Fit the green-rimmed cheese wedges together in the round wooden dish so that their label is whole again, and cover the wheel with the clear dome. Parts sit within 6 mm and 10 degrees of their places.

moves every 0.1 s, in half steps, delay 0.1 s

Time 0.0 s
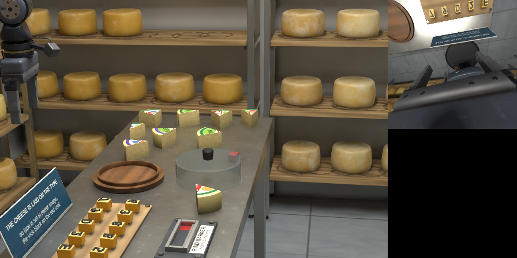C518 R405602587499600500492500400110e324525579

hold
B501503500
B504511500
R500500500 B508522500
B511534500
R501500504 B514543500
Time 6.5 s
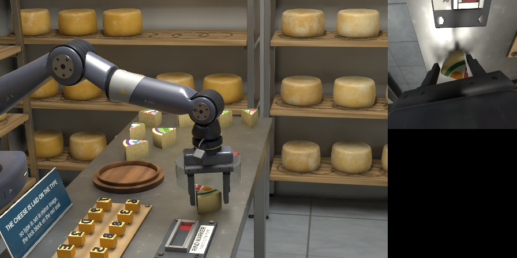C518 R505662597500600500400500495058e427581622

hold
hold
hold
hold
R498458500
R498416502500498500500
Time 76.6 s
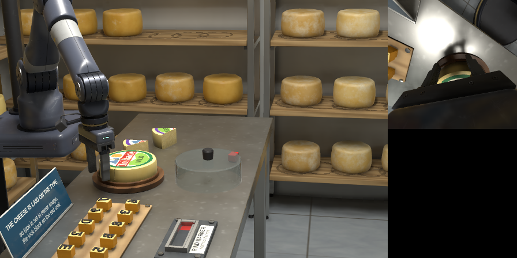C518 R436658637500600500444500583065e403549696

R509498508
hold
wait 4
R500500502
R499500504
hold
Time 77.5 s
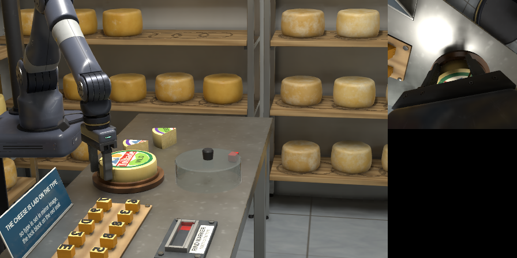C518 R437659638500600500444500583065e404549696

R500498502
hold
R500494500
R496466499
R498434498500500500487
R518412501
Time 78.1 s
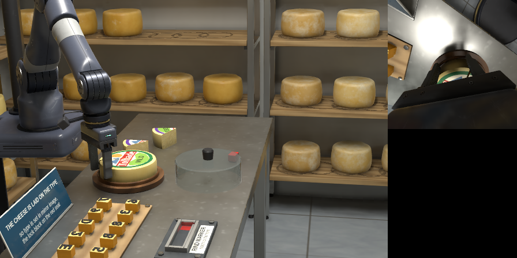C518 R437654638500600500444500583065e402546699

R550408506
R588434511
R615470514
R630492515
R634498514
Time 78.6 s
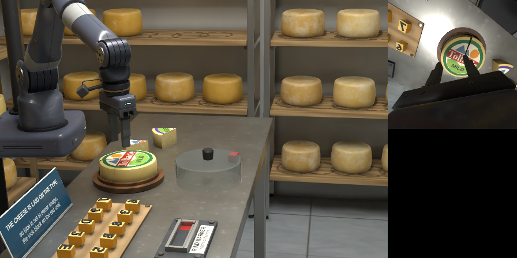C518 R458637639499600500444499583052e412549701

R630502513
R630502515
R625504516
R620508513
R596512510
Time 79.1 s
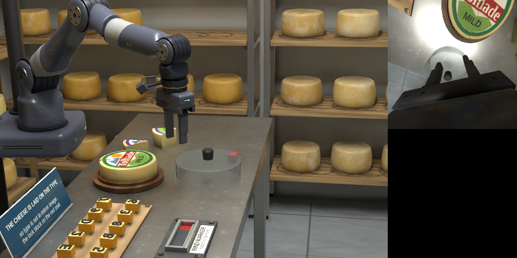C518 R493638643499600500444499583052e433571698

R562514506
R532506504
R510500502
hold
hold
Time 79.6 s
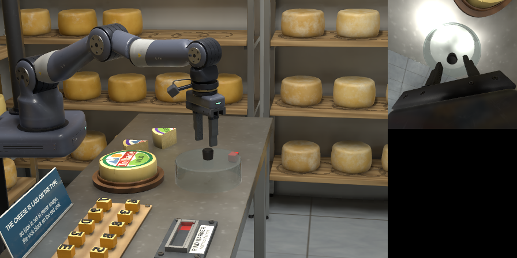C518 R505641644499600500444499583052e439583697

R498498500500500498500
R498500500500500498494
R500510502
R504526503
R504542503
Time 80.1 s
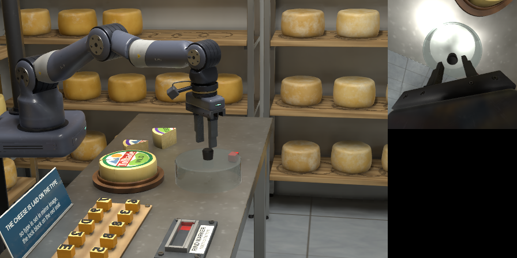C518 R506644644500600500444500583046e439583697

R500548500
R498532502
hold
R498498502
R498498502498500500479
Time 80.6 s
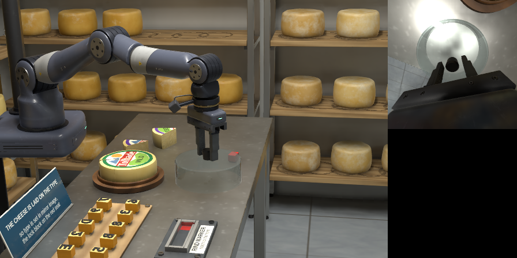C518 R506651644500600500444500583046e440584696

hold
hold
hold
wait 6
R498480500
R498462500
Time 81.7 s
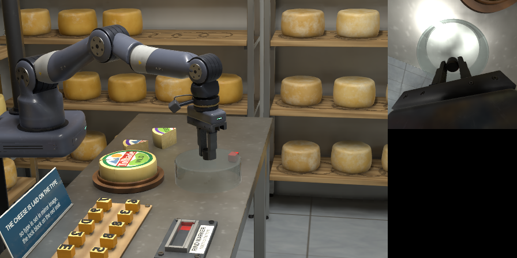C518 R506650644500600500444500583029e440584697

R498442502500500498500
R491428502
R467420504
R436424506
R409446507
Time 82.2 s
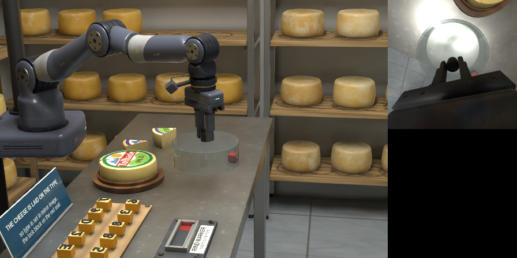C518 R501634644501600500444501583029e434571699

R392476510
R382494510
R378498511
R378502511
R380506511
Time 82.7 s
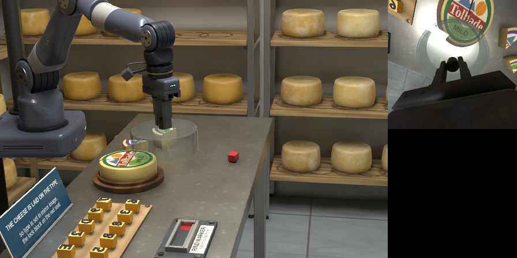C518 R472630647501600500444501583029e413546707

R400510509
R436510506
R469508504
R487502502
hold
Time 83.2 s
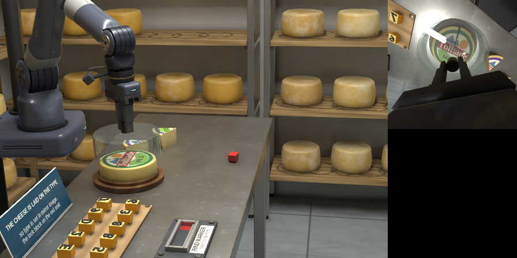C518 R453632648501600500444501583029e405540710

hold
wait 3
R502498502
hold
hold
hold
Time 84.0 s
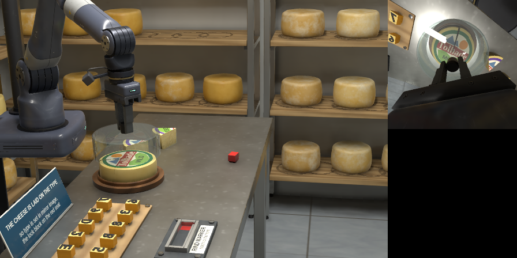C518 R453632649501600500444500583029e405540710

R498518500
R498538500500500502500
R500550500
R500548500
R498534502
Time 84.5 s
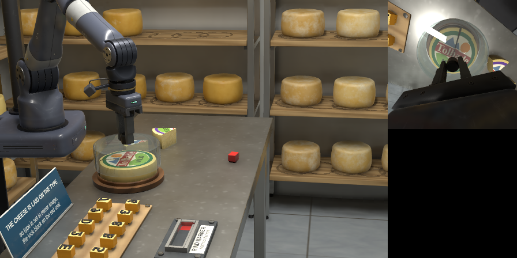C518 R453641648500600500444500583029e407543707

R498520502
R500512500
R500512502500500500519
R500506502
hold
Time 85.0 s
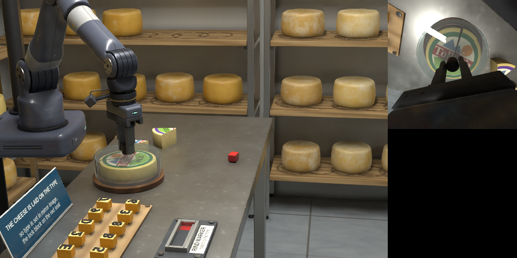C518 R453647648500600500444500583040e408545705

hold
hold
hold
R498466502
R497432504500500500540
R487412514500500500540
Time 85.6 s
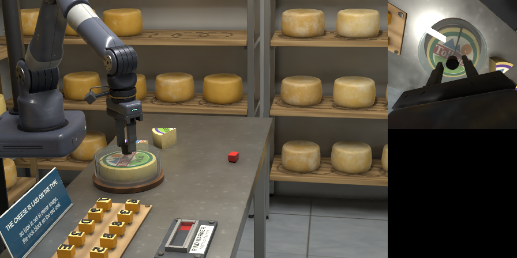C518 R453640648500600500444500583048e407542708

R475416532500500500540
R456436557500500500540
R440458578500500500540
R432474587502500500535
R435482581
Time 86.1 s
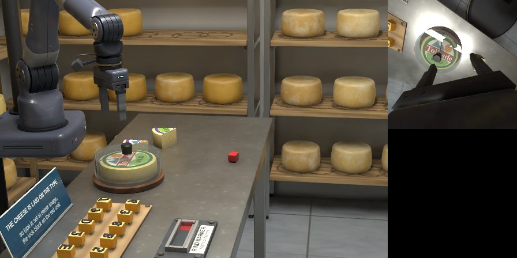C518 R441625664500600500444500583093e394531725

R451488562
R467492543500500500500
R486496520
R495500505
hold
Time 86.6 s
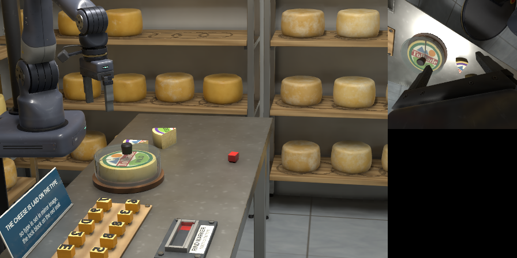C518 R433623674500600500444500583110e387527734

R500500500
hold
hold
hold
hold
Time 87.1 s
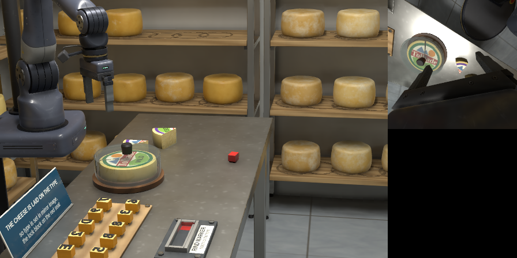C518 R433623674500600500444500583110e387527734

hold
hold
hold
hold
hold
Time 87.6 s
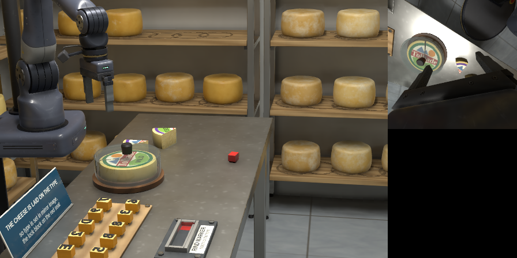C518 R433623674500600500444500583110e387527734

done
